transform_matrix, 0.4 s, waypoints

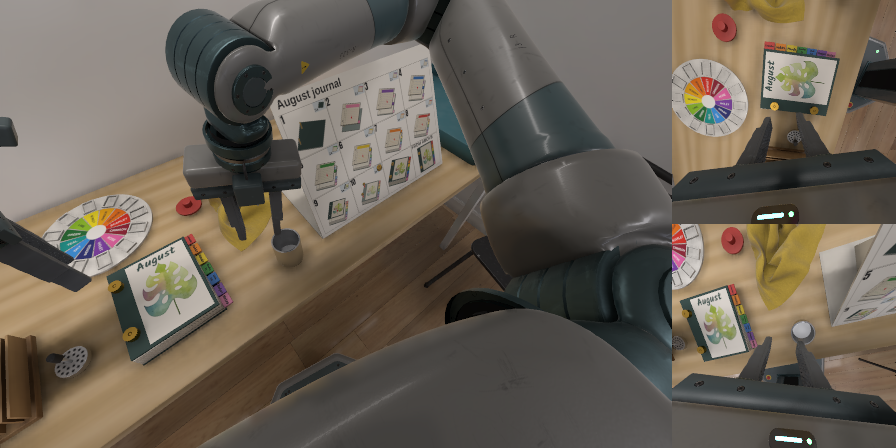R 402 -29 142, 10 10 -99, -19 -97 -12, 46. L 446 245 154, 1 0 -100, -89 -45 -1, 46. Base. Head -27 54. Camera 120 -32 503, 52 -26 -81, -45 -89 0
right matrix: 0.976 -0.195 0.099 0.402 -0.204 -0.974 0.098 -0.029 0.078 -0.116 -0.990 0.142; gripper: 0.046
left matrix: 0.454 -0.891 0.012 0.446 -0.891 -0.454 -0.003 0.245 0.008 -0.009 -1.000 0.154; gripper: 0.046
base: 0.000 0.000 0.000
head: -0.466 0.943

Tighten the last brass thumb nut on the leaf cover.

right matrix: 0.976 -0.195 0.100 0.402 -0.204 -0.974 0.099 -0.029 0.078 -0.117 -0.990 0.142
left matrix: 0.456 -0.890 0.001 0.433 -0.890 -0.456 0.000 0.243 0.000 -0.001 -1.000 0.177
